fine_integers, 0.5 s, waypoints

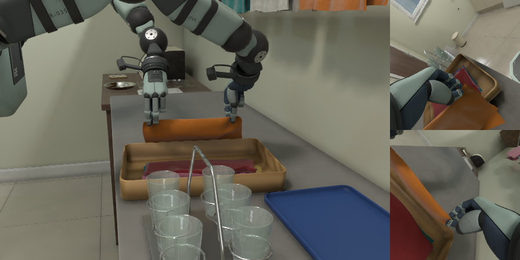R 603 -60 106, 1 -1 -100, 14 99 -1, 0, tips 14 34 104, 19 51 104, 6 42 106, -8 36 47. L 411 -32 107, 0 -1 -100, 14 99 -1, 0, tips 14 -36 102, 20 -46 105, 5 -44 104, -8 -36 47. Base. Camera 276 -868 342, 26 92 -29, 96 -28 0
60269,-6004,10602,2222,31266,-95,5,1400,3369,10406,1880,5059,10381,564,4210,10551,-840,3589,4714,41082,-3245,10711,2272,31301,-202,0,1448,-3604,10229,2010,-4600,10504,457,-4360,10351,-836,-3610,4659,0,0,0

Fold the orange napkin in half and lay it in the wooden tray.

59666,-9744,8719,1745,31364,-51,0,1434,4672,9870,1853,4783,10290,459,3467,10183,-839,3576,4753,40445,-6942,8885,1763,31343,-98,0,1415,-4283,10002,1876,-4012,10286,445,-4162,10209,-836,-3624,4736,0,-1,0
